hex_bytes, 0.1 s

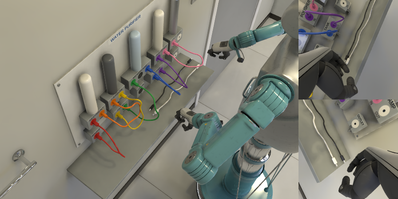R 350 1272 1180, 4 97 23, -95 -4 32, 5, tips 18 32 106, 18 62 107, 6 44 74. L 145 1318 807, -34 94 -1, 51 18 -84, 6, tips 17 -32 107, 18 -62 108, 6 -44 74. Base. Camera 2273, 0 81 58, 100 0 0

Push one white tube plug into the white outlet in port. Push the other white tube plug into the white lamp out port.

83283C8C48467EA8D0F0E8008008008008008008008008007B77828757D67EA731F06800800800800800800800800800800800800
